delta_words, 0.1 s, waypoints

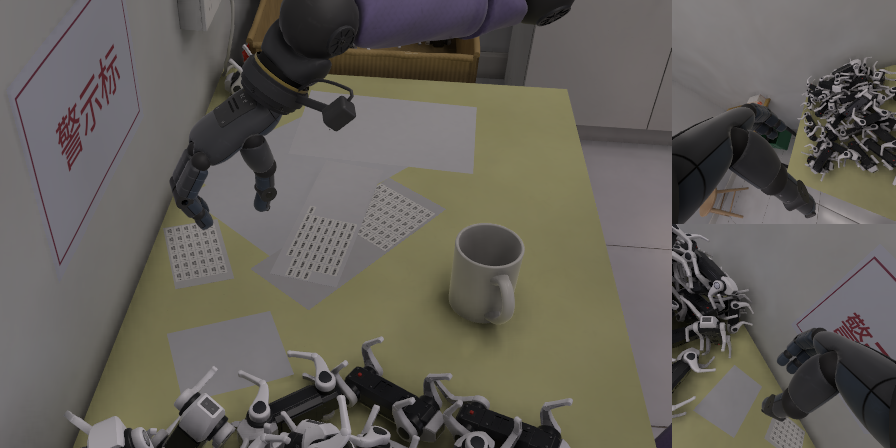R -94 504 632, 1 100 1, -95 1 -32, 43, tips 17 10 106, 26 69 106, 7 69 106. L 287 316 338, 0 100 0, 77 0 64, 83, tips 17 11 104, 26 -92 107, 7 -92 107. Camera 716, 1 64 77, 100 -2 0

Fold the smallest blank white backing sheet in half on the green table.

R left 13 down 19 near 6 ccw 3 tipleft 1 close 7t501511499i500494499m500499500 L right 0 tipaway 0
